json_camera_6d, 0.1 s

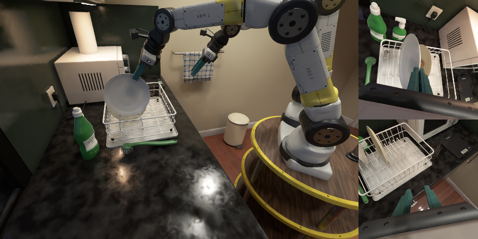R 77 -253 880, -55 57 61, 14 -65 74, 35. L -184 -185 711, -56 52 64, -3 -79 61, 3. Camera 523, 3 -84 -55
{"right": {"position": [0.077, -0.253, 0.880], "rotation": [-0.823, -0.496, -0.278, 0.143, -0.653, 0.744], "gripper": 0.035}, "left": {"position": [-0.184, -0.185, 0.711], "rotation": [-0.827, -0.323, -0.459, -0.032, -0.789, 0.614], "gripper": 0.003}}

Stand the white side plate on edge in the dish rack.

{"right": {"position": [0.077, -0.253, 0.879], "rotation": [-0.823, -0.496, -0.278, 0.143, -0.654, 0.743], "gripper": 0.035}, "left": {"position": [-0.182, -0.159, 0.721], "rotation": [-0.826, -0.325, -0.460, -0.032, -0.788, 0.614], "gripper": 0.000}}
